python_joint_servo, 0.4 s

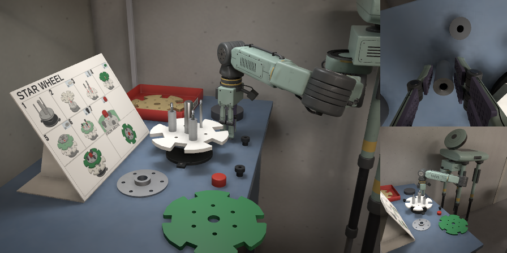R joints -84 103 76 130 -109 -92 -35, 561 97 893, 0 0 -100, 23 97 0, 34. Torso joints 608. Base. Camera 356 1204 1380, 27 -88 -39, -96 -29 -1
arm.servo_j([-1.462, 1.800, 1.329, 2.273, -1.901, -1.606, -0.616])
arm.gripper.move(0.034)
torso.move(0.608)
base.move(0.000, 0.000, 0.000)

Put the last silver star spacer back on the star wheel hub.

arm.gripper.move(0.015)
